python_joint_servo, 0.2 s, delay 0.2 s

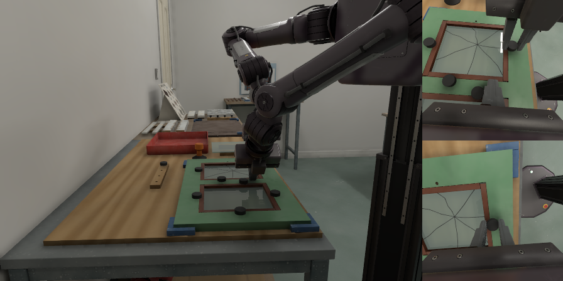R joints 83 58 -113 126 -68 -20 91, 316 -211 56, 0 0 -100, -90 44 0, 23. L joints 82 7 -119 81 -29 21 54, 392 -142 46, -27 -56 -78, -90 44 -1, 0. Torso joints 831. Camera 833 484 330, -43 -87 -23, -89 45 -2
right.servo_j([1.452, 1.010, -1.979, 2.203, -1.183, -0.345, 1.589])
right.gripper.move(0.023)
left.servo_j([1.434, 0.126, -2.076, 1.413, -0.505, 0.370, 0.934])
left.gripper.move(0.000)
torso.move(0.831)

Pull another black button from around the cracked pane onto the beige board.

right.servo_j([1.510, 1.049, -1.936, 2.167, -1.234, -0.256, 1.531])
right.gripper.move(0.000)
left.servo_j([1.417, 0.107, -2.091, 1.387, -0.508, 0.357, 0.932])
torso.move(0.830)
